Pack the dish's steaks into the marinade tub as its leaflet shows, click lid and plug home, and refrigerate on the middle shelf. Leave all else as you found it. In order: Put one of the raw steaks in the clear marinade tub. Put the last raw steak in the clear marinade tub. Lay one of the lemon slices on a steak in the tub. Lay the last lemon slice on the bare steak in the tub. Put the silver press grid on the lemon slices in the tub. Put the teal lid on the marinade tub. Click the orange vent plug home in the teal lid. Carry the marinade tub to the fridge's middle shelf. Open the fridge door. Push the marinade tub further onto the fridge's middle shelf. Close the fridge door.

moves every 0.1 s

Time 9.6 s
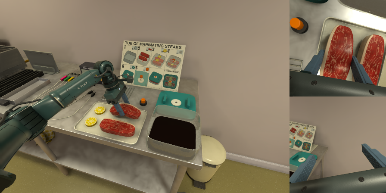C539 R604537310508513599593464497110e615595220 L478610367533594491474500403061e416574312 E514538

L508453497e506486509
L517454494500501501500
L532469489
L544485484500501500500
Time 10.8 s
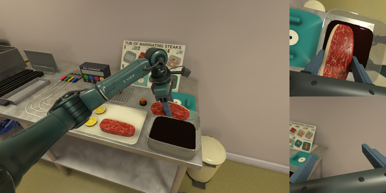C539 R604537310508512599593464497110e615595220 L529594349532594490471500404061e448570320 E514538

L521499493
L513499495
L506499497500500500500
hold
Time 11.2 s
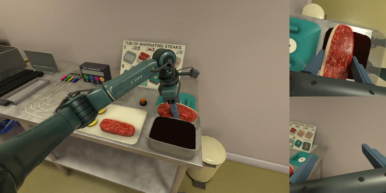C539 R604537310508512599593464497110e615595220 L534594347533594490470500405061e453570320 E514538

hold
hold
hold
L500500500
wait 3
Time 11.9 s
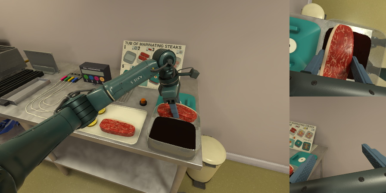C539 R604537310508512599593464497110e615595220 L534595347533594490470500405061e453570320 E514538

L500505499
L501512499
L502522499
L502529500
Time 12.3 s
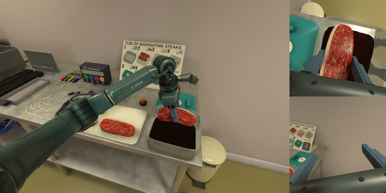C539 R604537310508512599593464497110e615595220 L534602346533594490470500405061e453572319 E514538

L501533499
L500533499
L500527500
L500521500
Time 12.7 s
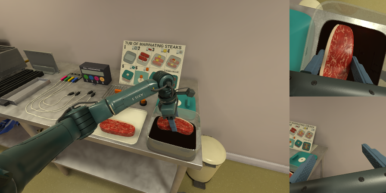C539 R604537310508513599593464497110e615595220 L535615346533594490470500405061e452578316 E514538

L500515500
L500511500500500500510
L499506500500500500507
hold
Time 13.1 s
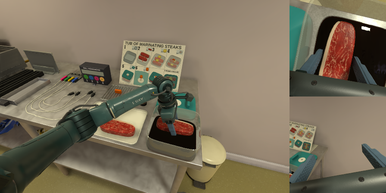C539 R604537310508512599593464497110e615595220 L534619346533594490470500405068e452580316 E514538

hold
L500500500
hold
hold
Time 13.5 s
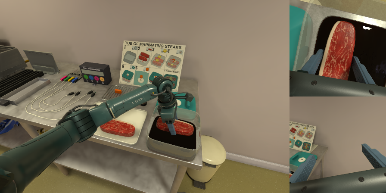C539 R604537310508512599593464497110e615595220 L534619346533594490470500405068e452580316 E514538

L500494500
L499487500
L497476501
L494468502500500500511e498490505
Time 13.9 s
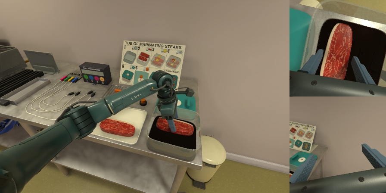C539 R604537310508512599593464497110e615595220 L534612347533594490470500405068e451578317 E514538

L488461502
L480461501
L467471500
L456486499499499500500
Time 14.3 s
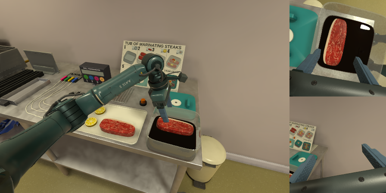C539 R604537310508512599593464497110e614595220 L522598347533594490470501405079e444573319 E514538

L451495498
L450499498
L450503498500499501500e458505488
L450507498e460506485
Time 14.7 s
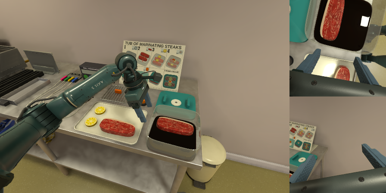C539 R604537310508512599593464497110e615595220 L501598346533594491472501404079e426575315 E514538

L451511499
L453514499
L457516499499499500500
L461515500
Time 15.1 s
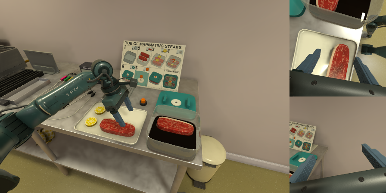C539 R604537310508512599593464497110e615595220 L481604346533594491473500404079e409576307 E514538

L467513500
L474510499
L482507499
L488504500
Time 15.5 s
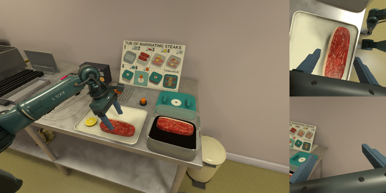C539 R604537310508512599593464497110e615595220 L471608346533594491473500404079e400575301 E514538

hold
L498501500
L500501500
hold
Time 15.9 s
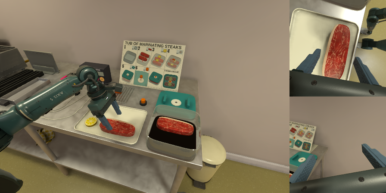C539 R604537310508512599593464497110e615595220 L470608346533594491473500404079e399575300 E514538

hold
hold
L501504500
L502509499
L504514499
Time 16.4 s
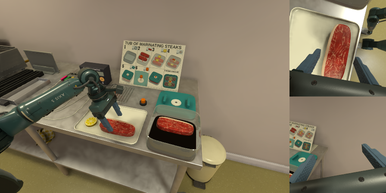C539 R604537310508512599593464497110e615595220 L470611346533594491473500404079e399576300 E514538

L504516499500499500497
L503516499500499500496
L502514499
L501511499500500500497
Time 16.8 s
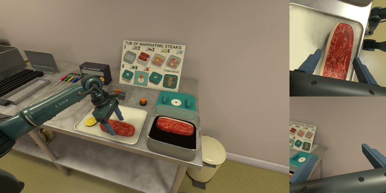C539 R604537310508512599593464497110e615595220 L472617345533594491474500403072e400578299 E514538

L501509500
L500505500501500500497
hold
L500499500500500500497
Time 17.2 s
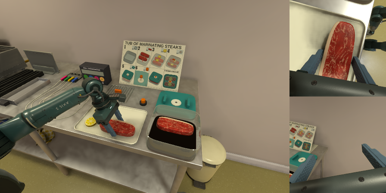C539 R604537310508512599593464497110e615595220 L472619345533594492474500403066e400579299 E514538

hold
L500500500500500500497
hold
L500500500500500500497
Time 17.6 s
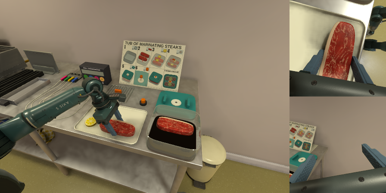C539 R604537310508512599593464497110e615595220 L472619345533594491474500403061e400579299 E514538

hold
L500499500
L500493500
L500485500
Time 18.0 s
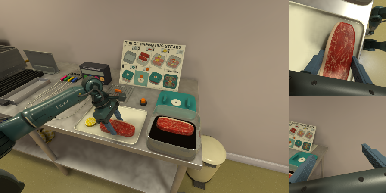C539 R604537310508513599593464497110e615595220 L472617345533594491474500403061e400578299 E514538

L501472500
L502461500
L508454498
L516454495
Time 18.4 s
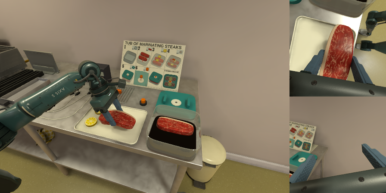C539 R604537310508512599593464497110e615595220 L474600345533594491474500403061e401574303 E514538

L531468490500501500500
L544484486
L551495484500501500500e537510517
L552499484
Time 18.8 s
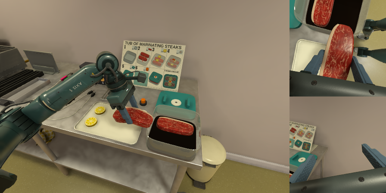C539 R604537310508513599593464497110e615595220 L493594338532594491472500404061e413574310 E514538

L552501483500501499500
L551500484500502499500
L549500484
L546500485
